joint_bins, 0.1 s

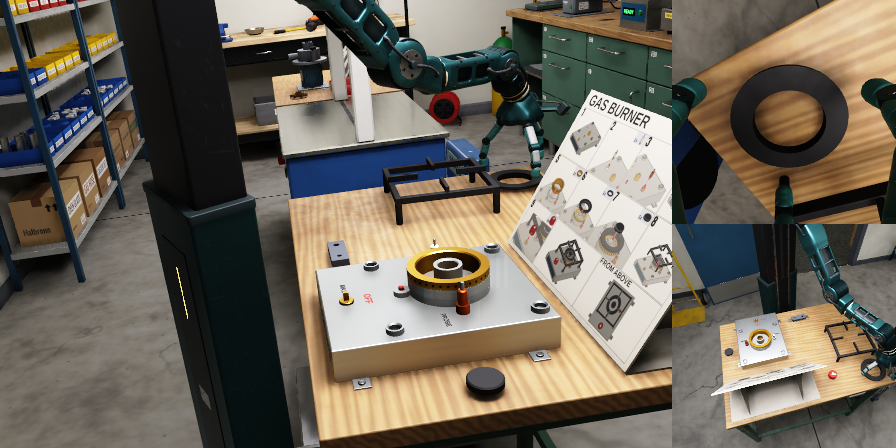R joints -1 34 53 7 -48 169, 632 20 49, 0 0 -100, -99 -16 0, 138, tips 0 -78 153, 67 39 152, -67 39 152. Torso joints 813. Base. Camera -432 -1013 523, 45 81 -37, 85 -52 -11

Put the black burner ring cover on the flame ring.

128 128 127 128 129 128 239 128 128 128 128 128 128 128 128 128 128 128 128 128
